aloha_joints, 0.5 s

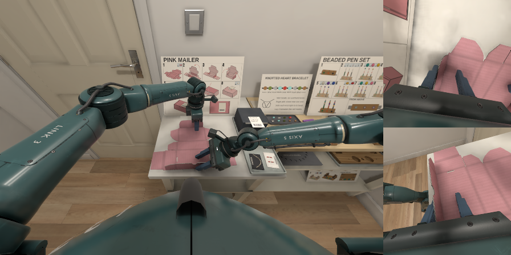R joints 86 44 -118 116 -79 22 -36, 363 -30 17, -1 72 -70, 100 0 0, 40. L joints 85 -1 -99 51 -89 76 -34, 564 -24 28, 5 -3 -100, -100 -7 -5, 43. Torso joints 348. Base. Head 0 46. Camera 109 0 477, 70 0 -72, 0 -100 0
[1.476, -0.016, -1.734, 0.890, -1.559, 1.330, -0.589, 0.39, 1.507, 0.776, -2.061, 2.026, -1.371, 0.379, -0.637, 0.37, 0.348, 0.000, 0.000, 0.000, -0.001, 0.802]

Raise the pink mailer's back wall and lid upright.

[1.477, -0.017, -1.740, 0.886, -1.573, 1.313, -0.586, 0.00, 1.501, 0.767, -2.065, 2.013, -1.365, 0.387, -0.634, 0.36, 0.347, 0.000, 0.000, 0.000, -0.001, 0.802]
